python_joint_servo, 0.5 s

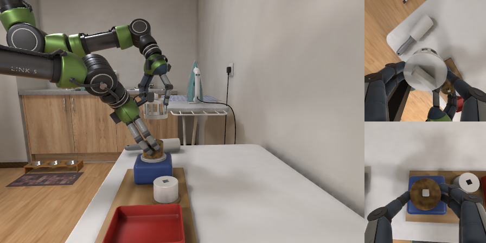R joints -22 -4 86 32 -40 93, 532 -37 851, 53 -8 -85, -15 -99 0, 52, tips 0 -35 146, 12 35 147, -12 34 147. L joints -6 13 91 28 -78 132, 579 123 962, -2 2 -100, 59 -81 -3, 76, tips 0 47 145, 12 -45 147, -12 -45 147. Torso joints 760. Base. Camera 428 -627 1028, 31 93 -19, 95 -32 0
right.servo_j([-0.390, -0.062, 1.495, 0.550, -0.699, 1.615])
right.gripper.move(0.052)
right.move_thumb(0.000, -0.035, 0.146)
right.move_index(0.012, 0.035, 0.147)
right.move_middle(-0.012, 0.034, 0.147)
left.servo_j([-0.099, 0.227, 1.580, 0.495, -1.356, 2.304])
left.gripper.move(0.076)
left.move_thumb(0.000, 0.047, 0.145)
left.move_index(0.012, -0.045, 0.147)
left.move_middle(-0.012, -0.045, 0.147)
torso.move(0.760)
base.move(0.000, 0.000, 0.000)

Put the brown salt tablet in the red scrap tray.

right.servo_j([-0.390, -0.076, 1.573, 0.514, -0.755, 1.664])
right.gripper.move(0.035)
right.move_thumb(0.000, -0.018, 0.142)
right.move_index(0.012, 0.021, 0.144)
right.move_middle(-0.012, 0.021, 0.145)
left.servo_j([-0.099, 0.226, 1.582, 0.494, -1.356, 2.304])
left.gripper.move(0.061)
left.move_thumb(0.000, 0.021, 0.142)
left.move_index(0.012, -0.025, 0.145)
left.move_middle(-0.012, -0.025, 0.145)
